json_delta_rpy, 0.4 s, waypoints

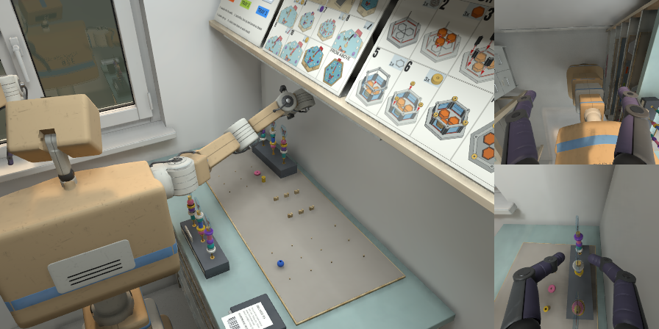R 385 -776 239, 78 9 -62, 5 -100 -8, 36, tips 0 -27 146, 0 26 146. L 397 98 321, 0 0 -100, 0 -100 0, 126, tips 0 75 146, 0 -74 147. Base. Camera -926 -87 1001, 77 -32 -56, -42 -91 -5

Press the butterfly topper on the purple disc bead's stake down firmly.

{"right": {"position": {"x": -6.9, "y": -0.4, "z": 10.7}, "rotation": {"roll": 0.2, "pitch": -0.1, "yaw": 0.1}, "thumb": {"thumb_x": 0.0, "thumb_y": 0.0, "thumb_z": -0.2}, "index": {"index_x": 0.0, "index_y": 0.8, "index_z": -0.1}}, "left": {"position": {"x": 0.1, "y": -0.2, "z": 0.0}}, "base": {"forward": 0.2, "left": 0.0, "turn_left": 0.0}}
